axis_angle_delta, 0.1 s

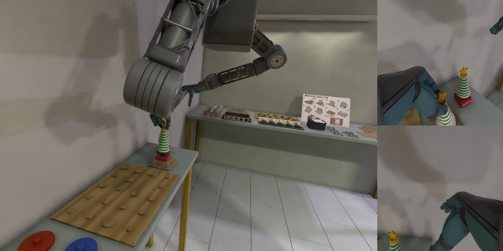R 259 -304 266, 31 52 -79, 95 -20 24, 96, tips 15 -12 123, 21 106 124, 4 106 125, -13 107 122. L 249 -27 188, -10 -40 -91, -97 25 -1, 8, tips 16 -32 124, 15 -63 125, 6 -45 62, -10 -43 56. Base. Camera -83 799 479, 24 -92 -30, -96 -27 7

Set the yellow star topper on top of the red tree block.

right position: 0.0 0.0 0.0
left position: 0.0 -0.1 -0.6; rotation: 0.95 0.30 0.03 0.2; gripper: 0.0; thumb: 0.1 -0.9 -0.2; index: 0.1 0.9 -0.2; middle: 0.0 0.0 0.0; ring: 0.0 0.1 0.1
base: 0.0 0.0 0.0
